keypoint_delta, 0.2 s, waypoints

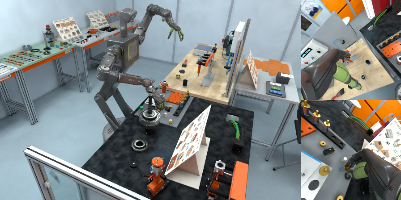R 91 899 1301, -1 100 0, 94 1 -34, 9, tips 15 36 125, 24 59 126, 6 60 126, -10 40 66, -21 39 60. L 231 553 1873, 0 100 0, -92 0 40, 96, tips 15 12 123, 21 -106 124, 4 -106 125, -13 -107 122, -28 -104 102. Base. Camera 1834, 2 54 84, 100 -3 0

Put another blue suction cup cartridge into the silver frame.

R500500500508500497492500503t500505500i500493500m500495500r500500500l500500500 L500500500500500500500500500
